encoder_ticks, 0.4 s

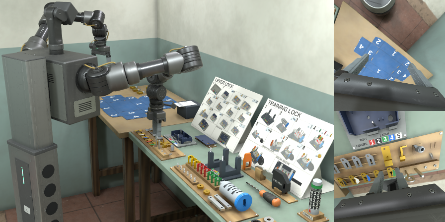R joints 108 41 -126 133 -63 -6 22, 387 -284 867, 0 0 -100, -42 -91 0, 32. L joints 130 28 -127 90 -75 35 145, 561 293 1089, 0 0 -100, 0 100 0, 110. Torso joints 700. Base. Camera -1047 -1542 1609, 73 61 -31, 64 -77 0
3274,2515,614,3567,1328,1977,2293,32,3528,2365,602,3068,1199,2444,3696,110,700,0,0,2048

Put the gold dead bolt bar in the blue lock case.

3190,2520,642,3538,1314,1922,2276,32,3530,2367,602,3069,1198,2445,3696,110,699,0,0,2048
